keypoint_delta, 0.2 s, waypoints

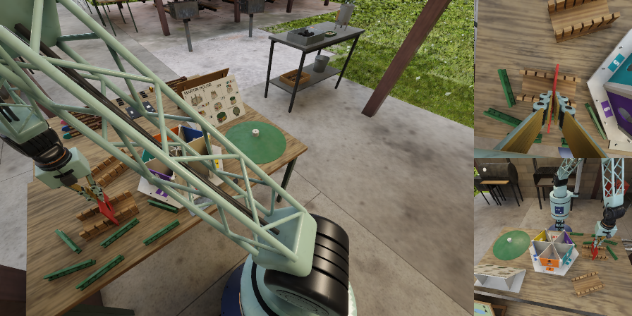R -598 694 396, 0 100 0, 80 0 60, 4. Base. Camera 848, 0 74 67, 100 0 0

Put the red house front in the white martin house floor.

R500485500504500503496500497 B500500500
